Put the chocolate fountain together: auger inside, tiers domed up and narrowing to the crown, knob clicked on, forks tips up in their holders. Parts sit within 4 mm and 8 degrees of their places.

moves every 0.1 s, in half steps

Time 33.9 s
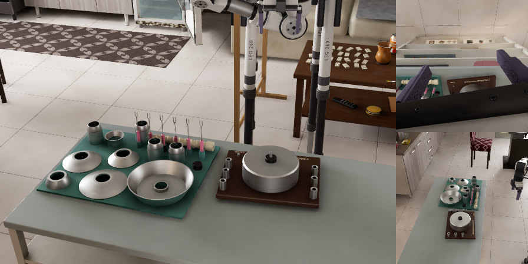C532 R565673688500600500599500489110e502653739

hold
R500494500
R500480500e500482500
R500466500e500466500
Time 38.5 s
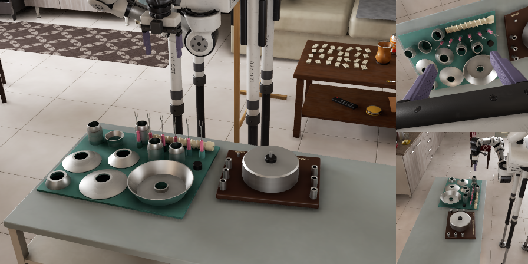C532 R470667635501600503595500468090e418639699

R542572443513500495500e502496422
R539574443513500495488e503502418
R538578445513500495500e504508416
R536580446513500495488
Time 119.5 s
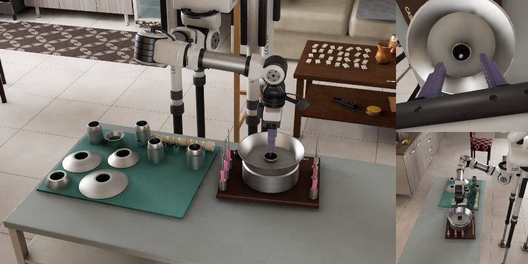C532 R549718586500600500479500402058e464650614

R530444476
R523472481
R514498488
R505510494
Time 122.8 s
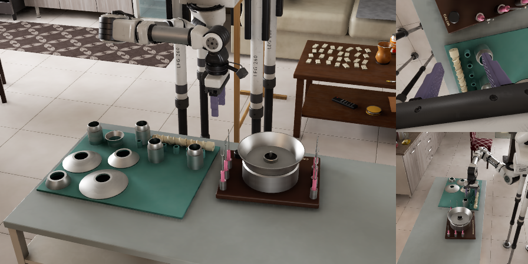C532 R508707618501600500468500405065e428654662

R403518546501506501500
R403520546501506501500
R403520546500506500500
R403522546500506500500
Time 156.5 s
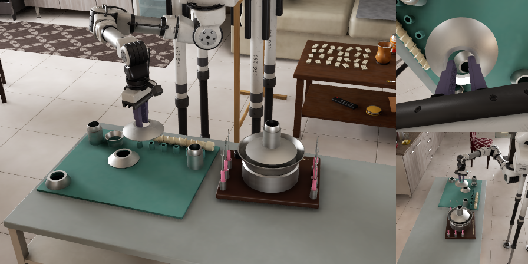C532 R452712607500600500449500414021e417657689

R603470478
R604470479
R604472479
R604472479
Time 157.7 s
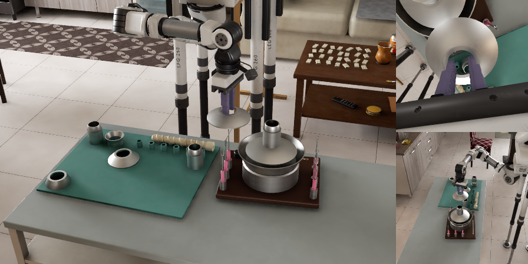C532 R517695593500600500449500414021e446644644

R604480477
R603480478500500500500
R591486481
R576498486
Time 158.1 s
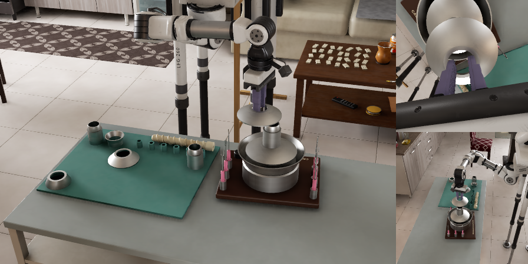C532 R541690588500600500449500414021e463643633

R548524490
R527546495
R510548498
R503536500
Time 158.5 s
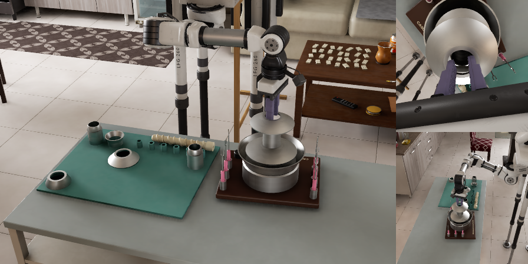C532 R548697587500600500449500414021e469646629

R499520499
hold
hold
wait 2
R500502500
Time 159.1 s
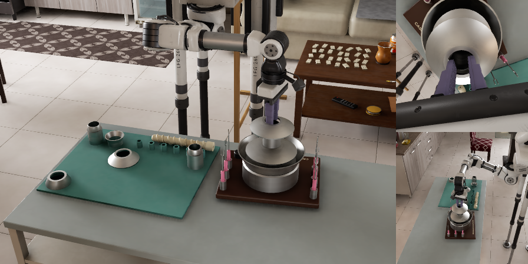C532 R548700586500600500449500414021e468647628

R500504500
R501508501
R501510501
R500508500
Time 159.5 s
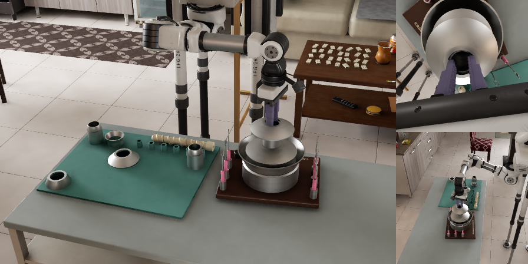C532 R548702587500600500449500414021e468648628

hold
hold
R499504499501500499492
hold
hold
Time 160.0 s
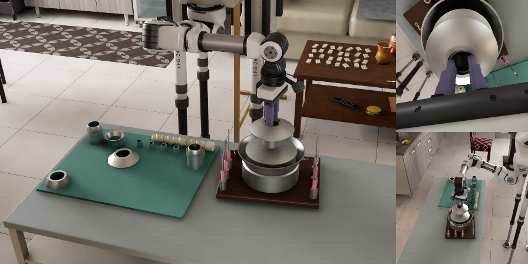C532 R548702587501600500449500414019e468648628

hold
hold
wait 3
R499488501501500501503
R494472503501500501505
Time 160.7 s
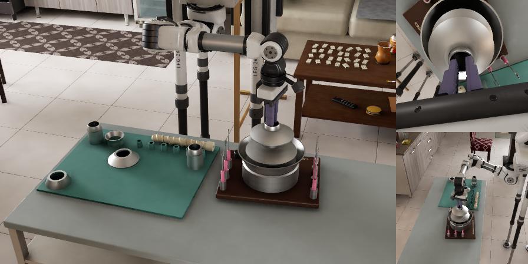C532 R548701587500600500449500414013e468648628

R481460509
R460464517500500500511
R433480528
R414500537500500500506
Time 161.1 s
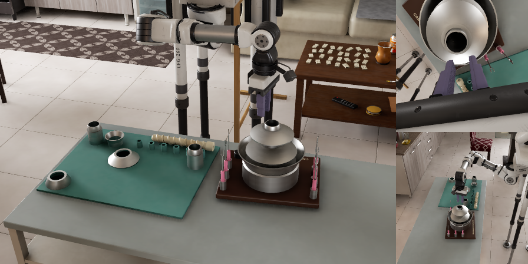C532 R540694590500600500449500414024e461645633

R402510543
R400512543500500500505
R400514543
R400514543500500500506
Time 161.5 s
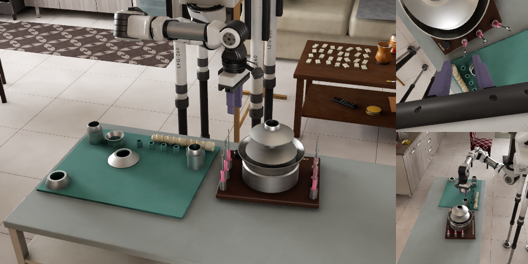C532 R519697599500600499449500414035e443647647

R400514543
R400516543501500501506
R400518543
R401516542501500501506
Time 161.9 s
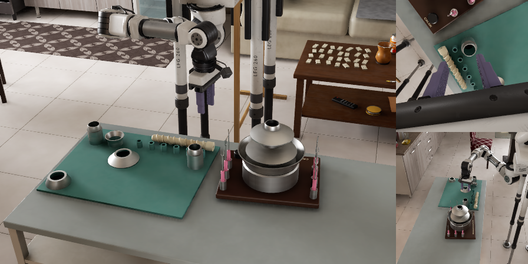C532 R498700608500600500450500414047e428651665

R401516542
R402518543500500500505
R402520543
R401520542501500501506
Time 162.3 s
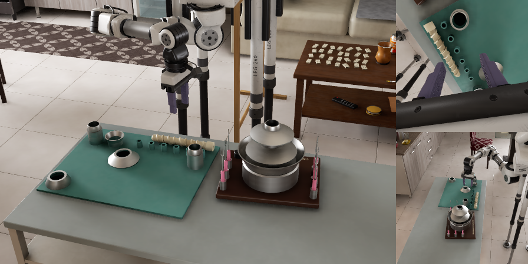C532 R478704618501600499450500414058e418657685

R401520542501500501500
R401522542
R401522542
R401522542e496516595
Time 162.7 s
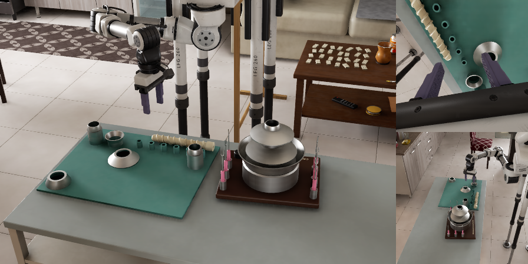C532 R457708627500600500450500414064e415664705

R401524542e505498592
R402524543500500500503e509502585
R404524541
R402526540
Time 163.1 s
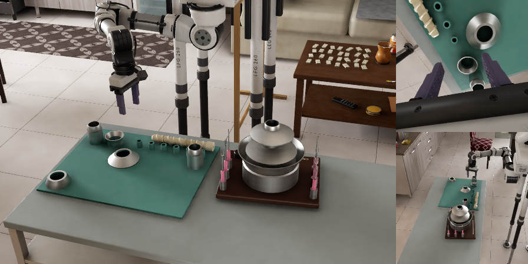C532 R436713636501600500450500414064e416666723

R402526540
R402526540
R404526541
R408530540
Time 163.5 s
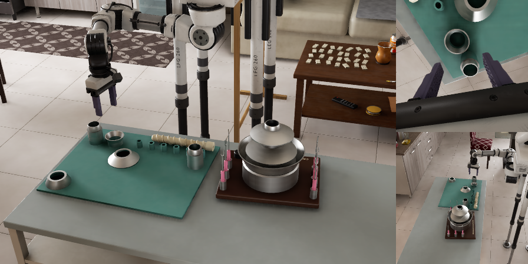C532 R416719645501600500450501414067e418671734

R425538531
R447546522
R473544511
R490534505
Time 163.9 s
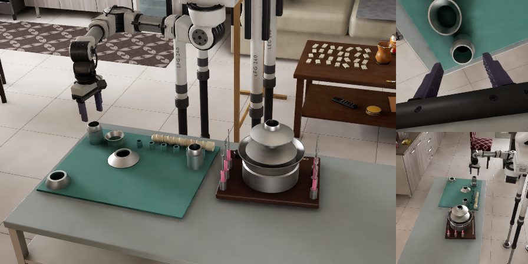C532 R404727650501600500450501414067e420675739

R500520500
hold
R500500500
hold
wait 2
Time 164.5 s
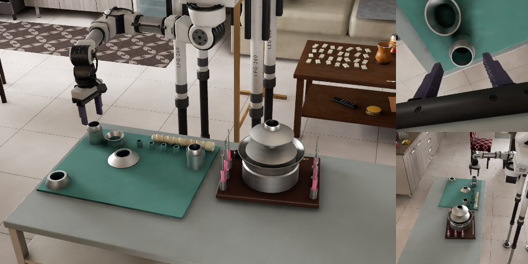C532 R404730650500600500450500414067e420676739

R500514500
R500530500
R501546499
R500554500
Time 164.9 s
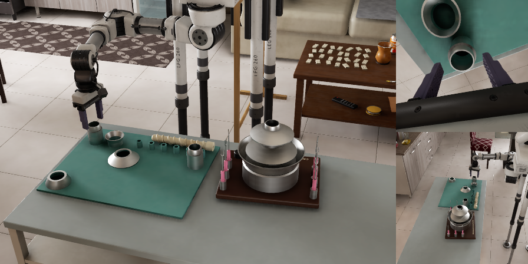C532 R404734650501600500450501414067e420679739

R500550500
R500536500
R500518500
R500506500
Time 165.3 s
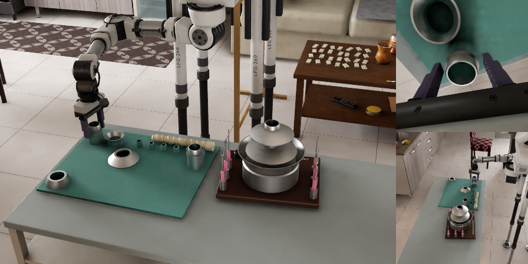C532 R404743650500600500450501414067e420683739

hold
R500500500500500500460
R500500500500500500460
R500502500500500500460
hold
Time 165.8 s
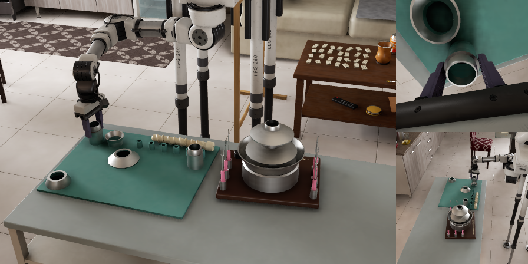C532 R404744650500600500450500414051e420683739

R500500500500500500460
R500500500500500500490
R500500500500500500490
R500500500500500500490
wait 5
R500484500500502500500
R501462499500504500500e499486499
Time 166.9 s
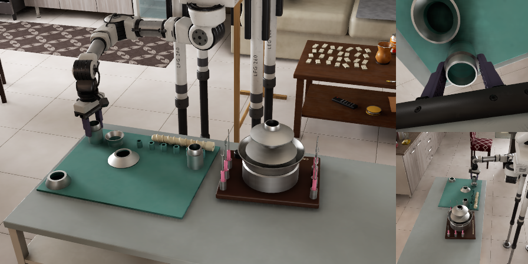C532 R404742650500600500449500414051e420682739

R506436497500512500500e499476501
R513416495500520500500e496464496
R527406489500524500500
R543408483500526500500
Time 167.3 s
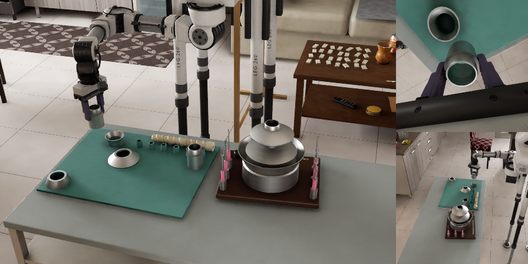C532 R407726649500600500439500421051e420675738

R563420474500528500500
R575432466500528500500
R586448463501528499500
R593462461501528499500
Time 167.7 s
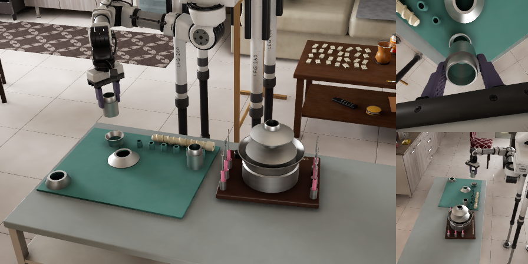C532 R422712642500600500424500435051e418666732

R598470460501528499500
R598474460500528500500
R596474459500528500500
R598476457499526499500
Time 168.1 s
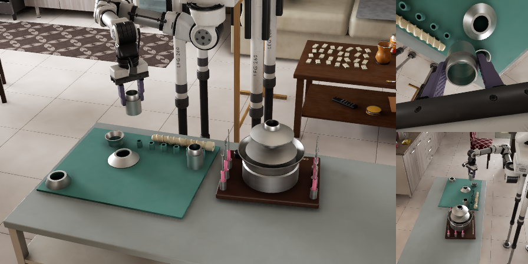C532 R445705632500600500411500454051e417658719

R599476458499526499500
R599478458500528500500
R598478457501528499500
R598478457501528499500
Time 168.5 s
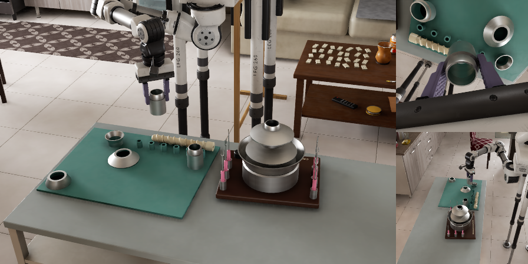C532 R465701623500600501404500472051e418649702

R598478457499528499500e524466413
R599480458499528499500e522492403
R599480458499528499500e526500399
R599482458500528500500e530510391
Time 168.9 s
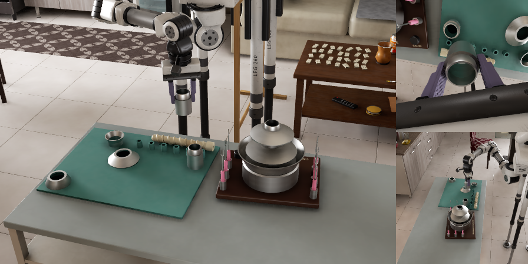C532 R484697615500600500401500490051e423645682

R598482457500528500500e540496398
R599484458500528500500e552484406
R599484458500528500500e556494405
R599486458499526499500e561500409
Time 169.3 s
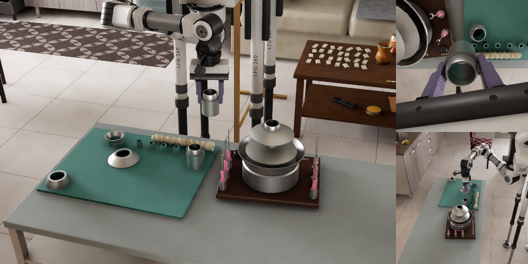C532 R507693605500600500401500512051e433643661

R599486456499526499500e568492416
R599486456500528500500e574502415
R600486457500528500500e579504421
R599488458499528499500e584494433
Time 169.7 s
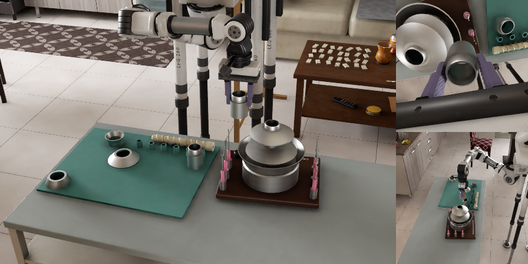C532 R528690595500600501405500532051e449643643

R596486459497526500500e587482445
R592488460500526500500
R577494468500522500500
R556502475499516499500
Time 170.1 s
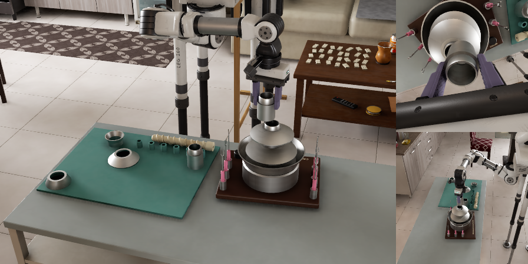C532 R546689588500600501412499548051e466640632

R529512486499508499500
R511520494499504499500
R503516497
hold
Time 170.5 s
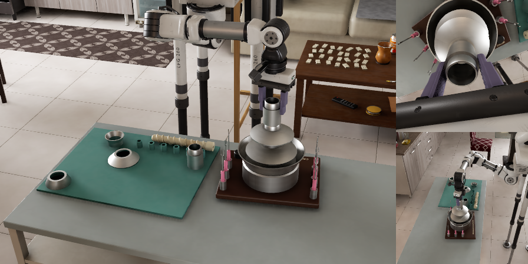C532 R548692586500600500414500550051e469641630

hold
hold
R501502501
R503504503
R503510503
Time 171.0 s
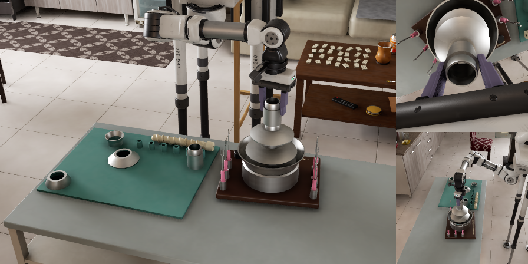C532 R549692587500600500414501550051e469642630

R501514501
R500522500
R500524500
R500518500
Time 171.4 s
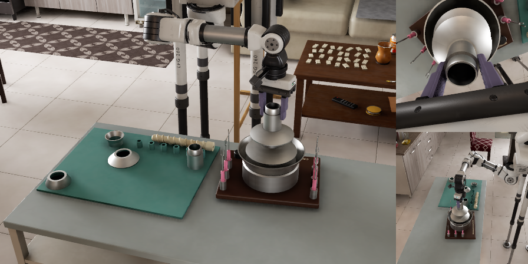C532 R549696587500600500413500550051e469643630

hold
hold
R499506499500500500515
hold
hold
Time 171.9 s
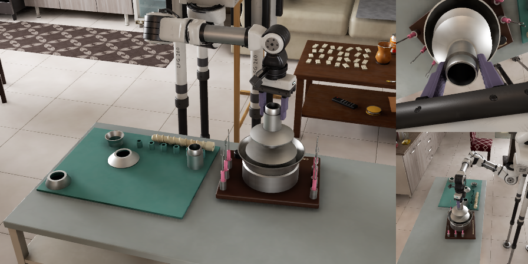C532 R549697587500600500413500550057e469643630

hold
hold
hold
R501490499
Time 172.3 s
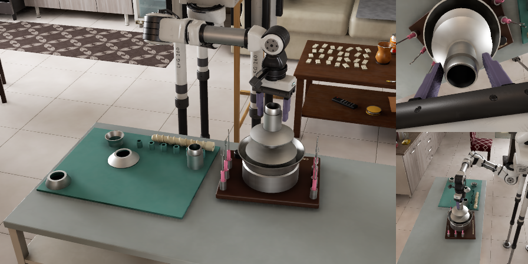C532 R549697587500600500414500550066e469643630

R501474499
R499450501500500500503
R496428502e503492503
R482430505500500500506e493504502
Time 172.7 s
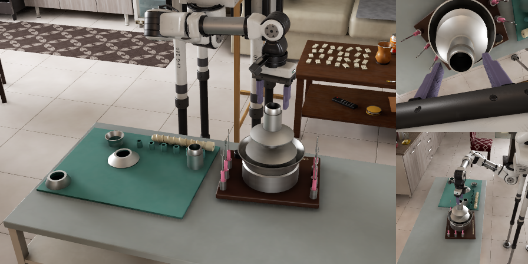C532 R548687587500600499413501550066e470641630

R459456511e472502512
R431484518501500501511e444502527
R410504526
R398520528500500500506
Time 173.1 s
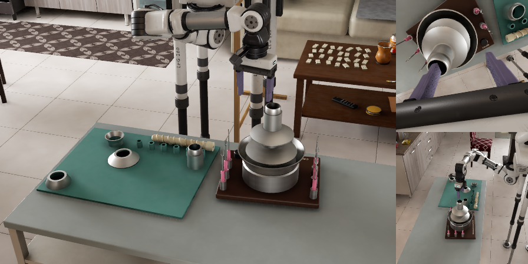C532 R536682591500600500413500550077e459642636

R393528529
R392530531500500500506
R392530531
R393534529501500501506
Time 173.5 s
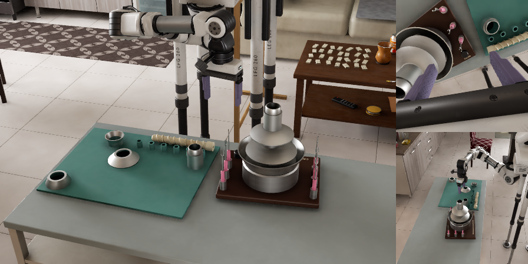C532 R510689598501600499414501550094e441647649

R396538529e430538569
R396540529501500501506e436540572
R398542528e440542576
R398544528500500500506
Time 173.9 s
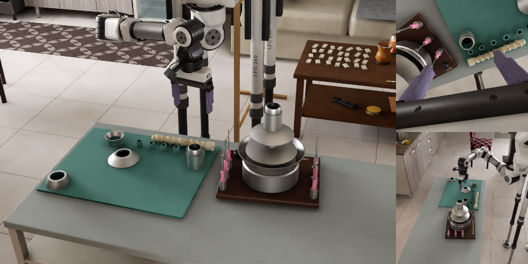C532 R489698604500600500413500550106e427655665

R400548527
R400550527500500500503
R402554526
R403556527
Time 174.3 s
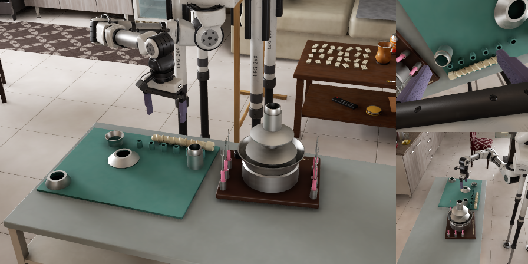C532 R468709610501600500413501550110e418664682

R406558527
R407560526
R407564526
R409564524
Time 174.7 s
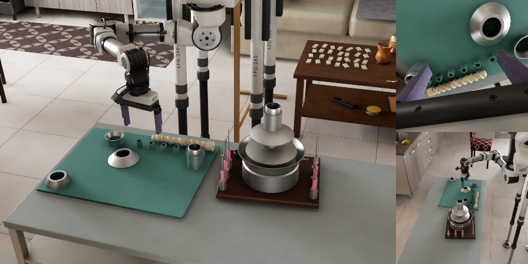C532 R448722616501600500413501550110e414672697

R409564524e495542558
R417566521
R434570518
R457564511
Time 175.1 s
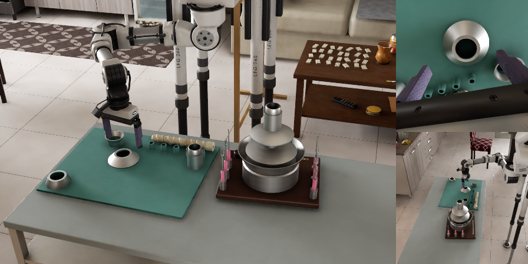C532 R433736620501600500413501550110e414680708

R480550506
R493532502
R500514500
hold
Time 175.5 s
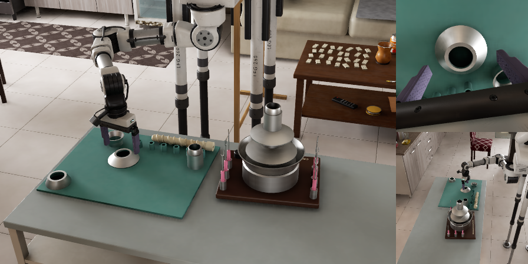C532 R431742621501600500413500550110e414684710

hold
hold
R501512499
R503526500
R503540500
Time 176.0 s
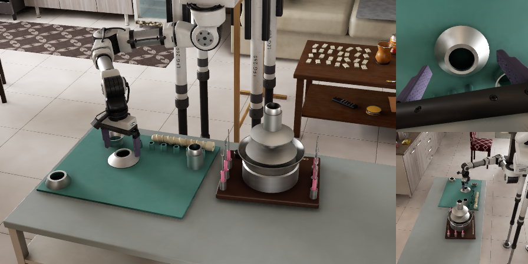C532 R432745621500600500413500550110e414685709

R501544499
R500538500
R500526500
R500514500
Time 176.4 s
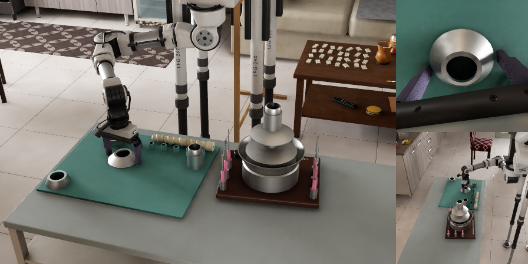C532 R432752621500600500413500550110e414689709

hold
R500502500
R500502500500500500460
R500502500500500500460
R500502500500500500460
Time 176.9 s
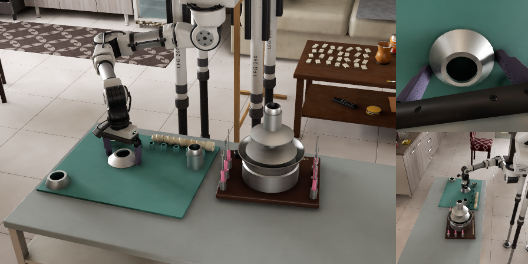C532 R432752621500600500413500550110e414689709

hold
R500502500499500499460
R500502500499500499490
R501502499499500499490
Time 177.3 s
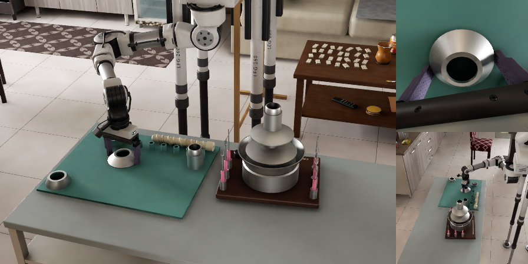C532 R431752621500600500414500550102e414689709

R501502499500500500490
hold
hold
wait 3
R501486501
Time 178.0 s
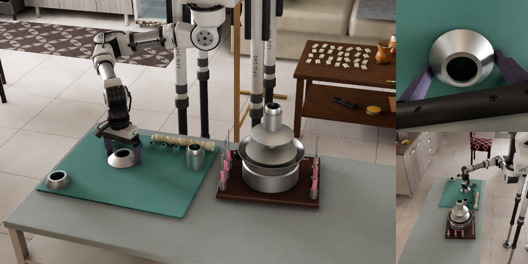C532 R432752620499600500414499550102e414689709

R503466500
R507438498
R518418495e497468492
R538410489
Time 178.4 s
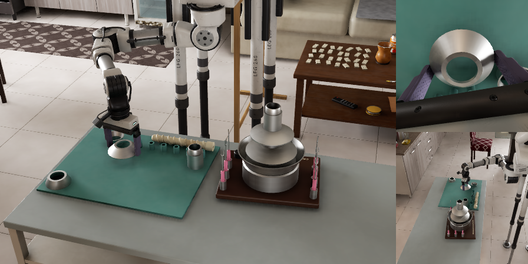C532 R433741620500600500414500550102e414683708

R556412484
R570422481
R580430479501500499500
R585436476
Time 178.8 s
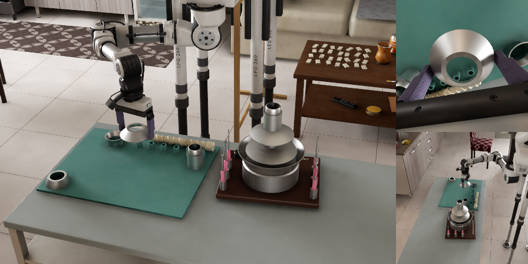C532 R445726617499600500414500550102e414675699

R588440476
R588440476
R588442476
R590444477
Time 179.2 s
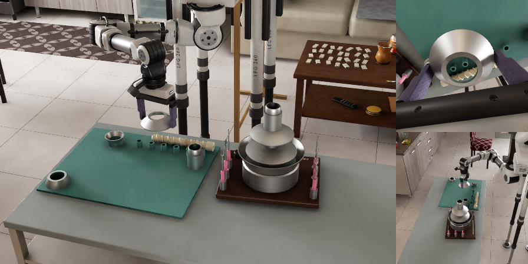C532 R466711611500600500414500550102e417666685

R591446476
R593448474e537436431
R594452473e543432433
R595454474
